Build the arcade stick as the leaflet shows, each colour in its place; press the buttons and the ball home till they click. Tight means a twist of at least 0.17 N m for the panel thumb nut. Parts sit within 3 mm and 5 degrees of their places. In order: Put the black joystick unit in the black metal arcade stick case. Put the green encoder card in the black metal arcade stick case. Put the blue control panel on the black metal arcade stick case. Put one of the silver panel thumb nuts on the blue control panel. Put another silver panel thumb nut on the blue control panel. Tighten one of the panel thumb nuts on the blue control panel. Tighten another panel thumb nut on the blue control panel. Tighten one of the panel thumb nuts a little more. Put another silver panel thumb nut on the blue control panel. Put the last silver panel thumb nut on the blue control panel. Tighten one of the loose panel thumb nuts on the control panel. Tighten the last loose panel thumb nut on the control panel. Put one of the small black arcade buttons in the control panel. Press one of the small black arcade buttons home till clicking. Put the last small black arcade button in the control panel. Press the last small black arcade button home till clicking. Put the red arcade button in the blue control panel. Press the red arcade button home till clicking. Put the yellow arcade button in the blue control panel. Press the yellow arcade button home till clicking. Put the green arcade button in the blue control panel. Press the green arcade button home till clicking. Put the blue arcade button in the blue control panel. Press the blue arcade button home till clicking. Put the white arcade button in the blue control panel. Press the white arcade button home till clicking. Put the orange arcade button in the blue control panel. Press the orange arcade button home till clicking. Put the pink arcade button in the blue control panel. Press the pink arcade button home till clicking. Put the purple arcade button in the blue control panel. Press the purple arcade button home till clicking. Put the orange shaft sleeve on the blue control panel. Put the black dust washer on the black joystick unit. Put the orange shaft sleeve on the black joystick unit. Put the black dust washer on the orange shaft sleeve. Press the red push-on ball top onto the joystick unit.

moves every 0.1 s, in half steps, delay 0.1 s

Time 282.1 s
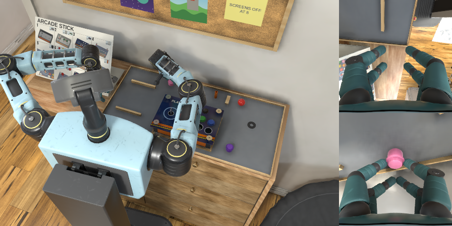C554 R499795519528590534423500564028t519478630i519522630m481508627r481494626e517726433 L422766469500600500474500403034t518525631i519475631m481475631r481525631e348711452

R503432490e515460500
R508414479500504500500t500507499i500489498m500503502r500496502
R521416450500508500500t500506499i500491498m500505502r500495502
R534428418500514500500t500507498i500489497m500503501r500497501
R547444389500518500500t500508498i500487496m500499500r500501500
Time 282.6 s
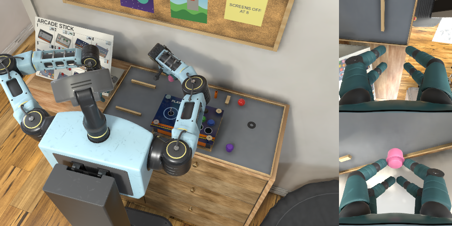C554 R500784517529590534424500565028t519478631i519522631m481510628r481491627e522719433 L422766469500600500474500403034t518525631i519475631m481475631r481525631e348711452

R554456372499520502500t500509497i500485495m500497498r500503499e609454440
R557462363498522501500t500510497i500483494m500495498r500504498
R558466361498524501500r500503499
R556468360496524501500i500484495m500498500
R558468361496524499500t500510497i500485495m500498499r500503499
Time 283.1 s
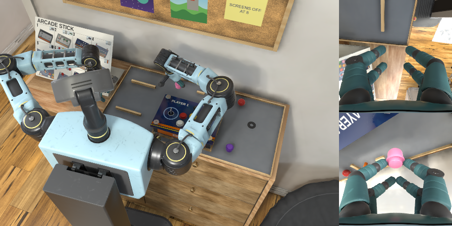C554 R509774495532589531432499573024t519480630i519520630m481508627r481493627e543711421 L422766469500600500474500403034t518525631i519475631m481475631r481525631e348711452

R558468361496524499500t500496503i500508504m500511505r500488505e574480418
R555470362498524499500m500511504r500488504e567484415
R541478397498518499500
R525488436
Rt500499500
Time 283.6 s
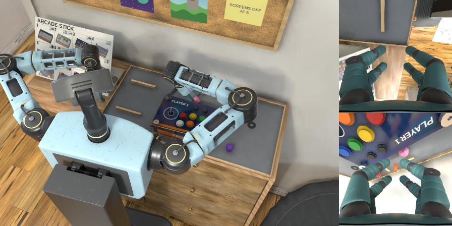C554 R520768470536589526443499582018t519482631i519516631m481517631r481484630e557707405 L423766469500600500474500403034t518525631i519475631m481475631r481525631e348711452

R503498490i500501500
hold
hold
hold
hold
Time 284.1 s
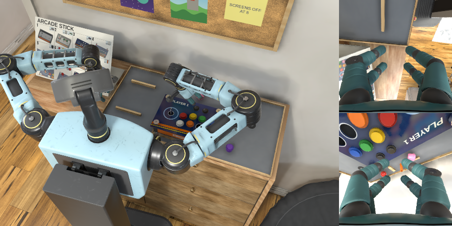C554 R521768466537590524445500584021t519482631i519518631m481518631r481482631e559707404 L422766470500600500474500403034t518525631i519475631m481475631r481525631e348711452

hold
hold
hold
R502484501499504502500t500497500i500503500m500503500r500497500
R503472503501512504500t500494500i500506500m500506500r500494500
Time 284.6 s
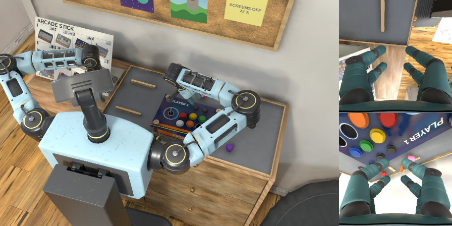C554 R521768466537590524445500584021t519481631i519518631m481518631r481482631e559707404 L423766469500600500474500403034t518525631i519475631m481475631r481525631e348711452

R511472514500532508500t500489500i500511500m500511500r500489500
R518486524498552514500
R525506535496570520500
R528522540496580522500
R530532540497584524500e477518535
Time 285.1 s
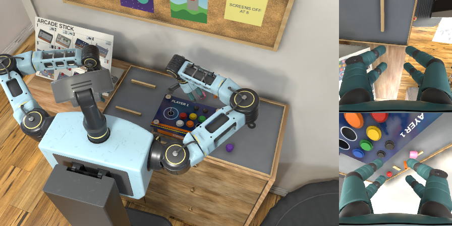C554 R523765469536592515465498594042t519470631i519529631m481529631r481471631e557707406 L422766469500600500474500403034t518525631i519475631m481475631r481525631e348711452

R530538540497586524500
R532540539501586523500
R532540539504586522500
R532540539508586521500
R533540537513586520500
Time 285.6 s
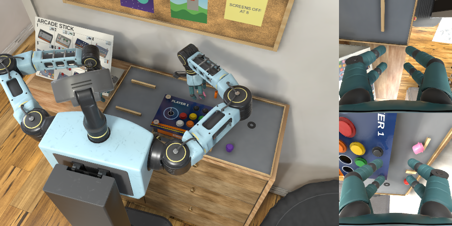C554 R529772477523597496521499598044t519470631i519530631m481530631r481470631e553711412 L422766469500600500474500403034t518525631i519475631m481475631r481525631e348711452

R533540537515586519500
R533542537517584520500e499526504
R531548536517584520500
R530552534516580517500
R522556525513562512500
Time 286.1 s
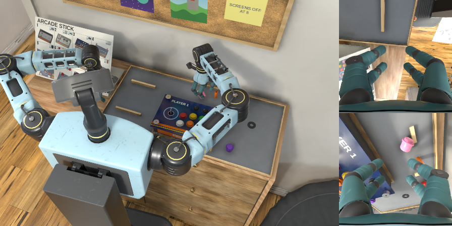C554 R535780485507600495571499571044t519470631i519530631m481530631r481470631e552717414 L423766469500600500474500403034t518525631i519475631m481475631r481525631e348711452

R514552515510540507500
R508538507507520504500
hold
hold
hold
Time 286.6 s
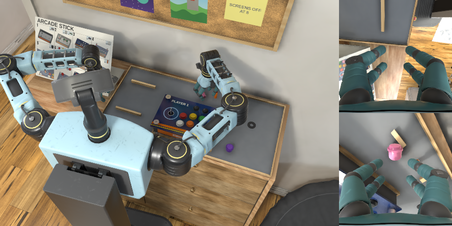C554 R538789489500600500588500548044t519470631i519530631m481530631r481470631e552722414 L423766469500600500474500403034t518525631i519475631m481475631r481525631e348711452

hold
hold
hold
R497498497
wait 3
R496510499498502499500
R496522501
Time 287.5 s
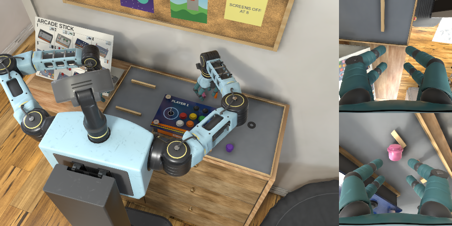C554 R537789489500600500588500547044t519470631i519530631m481530631r481470631e552722414 L423766469500600500474500403034t518525631i519475631m481475631r481525631e348711452

R496538501
R498544499
R499542498
R501534496
hold
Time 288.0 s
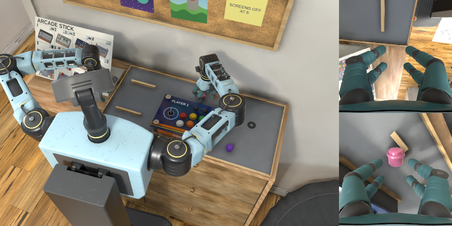C554 R537796489500600499588500547044t519470631i519530631m481530631r481470631e551725415 L423766469500600500474500403034t518525631i519475631m481475631r481525631e348711452

R499510498
hold
R499500498t500506500i500494500m500494500r500505500
Rt500512500i500488500m500488500r500512500
Rt500512500i500488500
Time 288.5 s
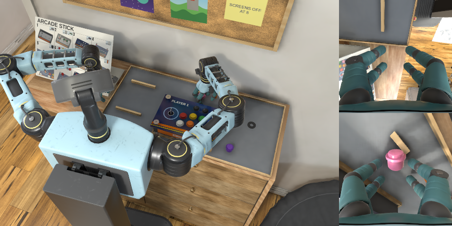C554 R537799489500600499588500547042t519471631i519529631m481529631r481471631e550726415 L423766469500600500474500403034t518525631i519475631m481475631r481525631e348711452

Rt500503499i500495499m500496499r500504499
Rt500505498i500490497m500492498r500508498
Rt500509496i500484494m500487495r500513495
Rt500511496i500484494m500486495r500513495
Rt500511496i500483494m500489496r500510496
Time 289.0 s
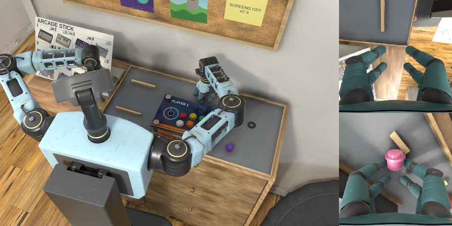C554 R537799489500600499588500547024t519480631i519520631m481515629r481485629e551726415 L423766469500600500474500403034t518525631i519475631m481475631r481525631e348711452

Rt500511497m500495498
Rr500502500
hold
hold
R499482498 L501482498500494500500t500502500i500497500m500497500r500503500
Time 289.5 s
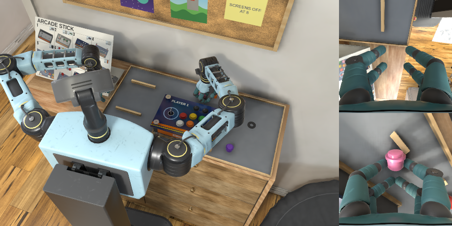C554 R537799489500600499588500547023t519480630i519520631m481506626r481493626e551726415 L423766469500600500474500403034t518525631i519475631m481475631r481525631e348711452

R499462498e499480502 L504466501500484500500t500505500i500495500m500495500r500505500
R497434497e506464495 L511452505500462500500r500505500
R492414493500496500500 L519450508500440500500
R471408479500482500500 L524458511500422500500
R446408463500466500500 L525462514500412500500
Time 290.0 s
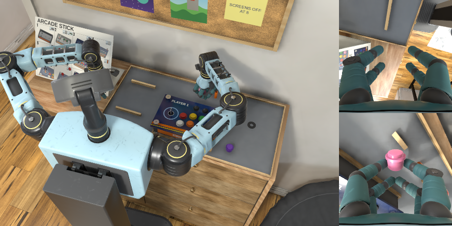C554 R536789489500600500588500548023t519481630i519520631m481506626r481493627e552722415 L424759470500600500495500400043t518530631i519471631m481471631r481529631e349709452

R420416447500448500500 L527472514500406500500e531474513
R402424436500438500500 L527476514500406500500
R391432430498430499500 L528478512502404501500
R388436427498428499500 L527480514502406501500
R386438427498426501500 L527480514502406501500
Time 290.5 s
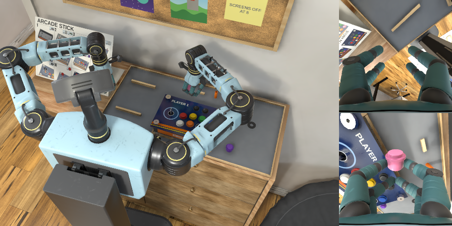C554 R521774479501600501566499575023t519481630i519520631m481506626r481493627e555715410 L430754474500600500553500415043t518530631i519470631m481470631r481530631e355704455

R384438426498426501500 L525482514500410500500
R386438427498426501500 L522484511501424498500
R389440430498430501500e478468519 L516488509501442498500
R407448439498440501500e478472519 L509492505502464499500
R426460453498454501500
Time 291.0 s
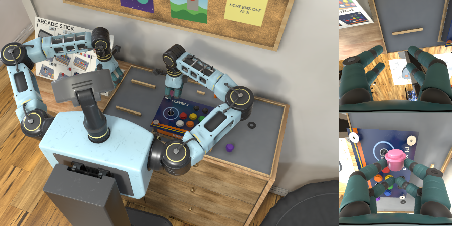C554 R499762466501600501525499597023t519481630i519520631m481506626r481493627e554710411 L434751476500600499588500453043t518530631i519470631m481470631r481530631e360702457

R448476470499470510500
R462488487498484520500 L501498498500498500500
R465498500499494539500
R460502507499498554500 L506498495498500499500
R455504512499500566500 L515496490493500494500
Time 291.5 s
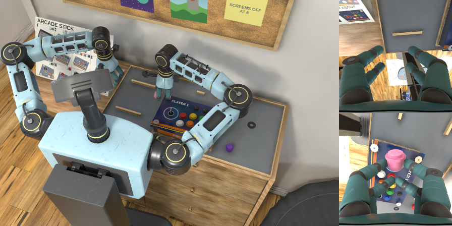C554 R489759462489599499508501600023t519481630i519520631m481506626r481493627e553709412 L434751477500600500591500458043t518530631i519470631m481470631r481530631e360701457

R450504513499500573500 L532492482487500486500
R449504516499500575500 L557486471477500472500
R447504516498500577500 L580482461468500461500
R447506516499500575500e514566479 L597478454462500453500e521522514
R449506516499502573500 L601478453458500450500
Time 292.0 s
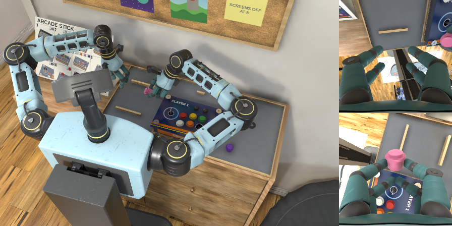C554 R478759465446584498506507600023t519481630i519520631m481506626r481493627e557720408 L444749472514598488590482459044t518530631i519470631m481470631r481530631e362703458

R458504515500502563500 L588480457463500456500
R467504511500502548500 L568484466471500464500
R479502506501502532500 L542488477480500475500
hold
hold
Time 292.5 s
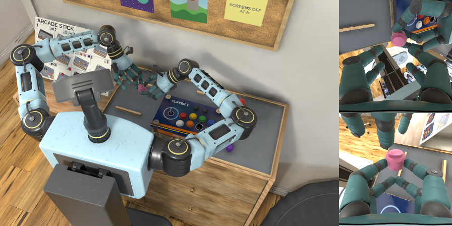C554 R471760467420561498504509600023t519481630i519520631m481506626r481493627e558730405 L459746465536588469582454466044t518530631i519470631m481470631r481530631e366707461

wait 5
L499500498
hold
hold
L503510497502500499500
L507518498
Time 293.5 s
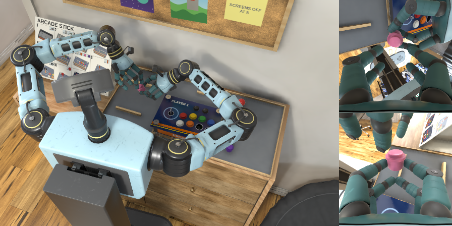C554 R471760467419559498504509600023t519481630i519520631m481506626r481493627e558731405 L459746465538586467581452466044t518530631i519470631m481470631r481530631e365708461

L511526497
L514528496501498498500
L514528496
L514526496
hold
